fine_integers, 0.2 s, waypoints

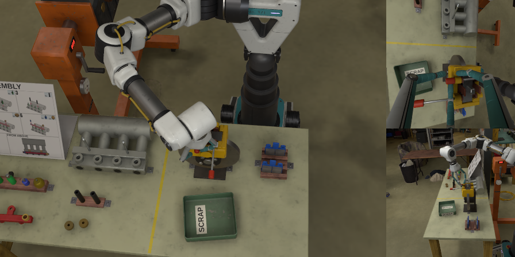R 512 -168 1012, -24 -15 -96, -88 46 15, 31, tips 0 -21 199, 20 12 200, -19 11 200. Camera 1211 54 2319, -50 -16 -85, -17 98 -8
51160,-16802,101225,14998,-24329,13,3104,0,-2055,19944,2023,1174,19983,-1891,1088,19991

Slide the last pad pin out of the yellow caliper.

51193,-16790,101152,15004,-24335,12,1291,0,-1555,19944,1523,874,19983,-1791,1088,19991
